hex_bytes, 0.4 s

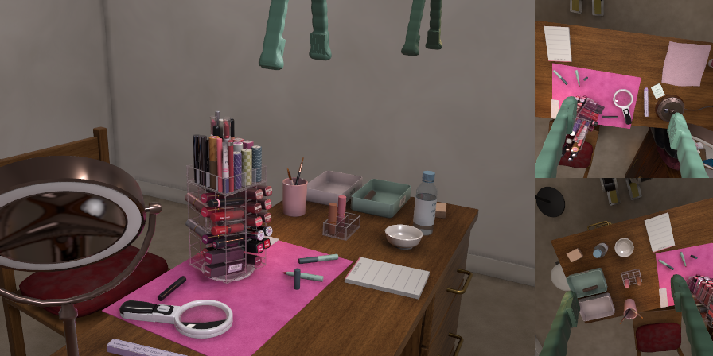R 319 134 1214, -1 100 0, -56 -1 -83, 124. L 43 106 827, -3 100 -1, -54 -2 -84, 124. Camera 580, 0 33 94, 100 -1 0

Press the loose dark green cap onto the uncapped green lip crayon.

7F59E2A6879C732B68000A07B7E7A2750719AAD000
